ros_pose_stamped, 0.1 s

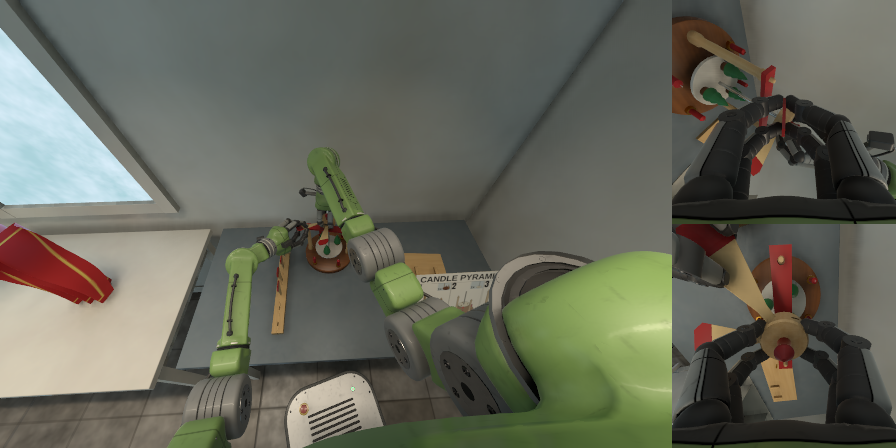R 626 -162 231, 0 -2 -100, 90 -44 1, 34, tips 18 -26 145, 18 25 145, -18 25 146, -18 -24 145. L 617 -60 230, 57 -74 -36, 50 -4 86, 0, tips 18 7 146, 18 -7 146, -18 -7 146, -18 6 146. Base. Camera 107 -24 862, 60 -20 -78, -31 -95 0
right_pose: {position: {x: 0.6258, y: -0.1618, z: 0.2312}, orientation: {x: 0.849, y: 0.528, z: -0.003, w: 0.010}}
right_gripper: {position: 0.0343}
right_thumb: {thumb_x: 0.0185, thumb_y: -0.0256, thumb_z: 0.1454}
right_index: {index_x: 0.0184, index_y: 0.0246, index_z: 0.1451}
right_middle: {middle_x: -0.0184, middle_y: 0.0251, middle_z: 0.1456}
right_ring: {ring_x: -0.0184, ring_y: -0.0241, ring_z: 0.1454}
left_pose: {position: {x: 0.6167, y: -0.0605, z: 0.2302}, orientation: {x: 0.718, y: 0.409, z: 0.078, w: 0.558}}
left_gripper: {position: 0.0000}
left_thumb: {thumb_x: 0.0183, thumb_y: 0.0067, thumb_z: 0.1457}
left_index: {index_x: 0.0184, index_y: -0.0067, index_z: 0.1459}
left_middle: {middle_x: -0.0184, middle_y: -0.0072, middle_z: 0.1459}
left_ring: {ring_x: -0.0184, ring_y: 0.0062, ring_z: 0.1460}
base: {forward: 0.0000, left: 0.0000, turn_left: 0.000}

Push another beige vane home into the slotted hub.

right_pose: {position: {x: 0.6258, y: -0.1618, z: 0.2313}, orientation: {x: 0.849, y: 0.528, z: -0.003, w: 0.010}}
right_gripper: {position: 0.0189}
right_thumb: {thumb_x: 0.0182, thumb_y: -0.0017, thumb_z: 0.1365}
right_index: {index_x: 0.0214, index_y: -0.0094, index_z: 0.1281}
right_middle: {middle_x: -0.0154, middle_y: -0.0099, middle_z: 0.1306}
right_ring: {ring_x: -0.0154, ring_y: 0.0109, ring_z: 0.1274}
left_pose: {position: {x: 0.6166, y: -0.0645, z: 0.2299}, orientation: {x: 0.717, y: 0.409, z: 0.078, w: 0.559}}
left_thumb: {thumb_x: 0.0183, thumb_y: -0.0066, thumb_z: 0.1392}
left_index: {index_x: 0.0184, index_y: 0.0128, index_z: 0.1354}
left_middle: {middle_x: -0.0184, middle_y: 0.0133, middle_z: 0.1352}
left_ring: {ring_x: -0.0184, ring_y: -0.0141, ring_z: 0.1346}
base: {forward: 0.0000, left: 0.0001, turn_left: 0.000}
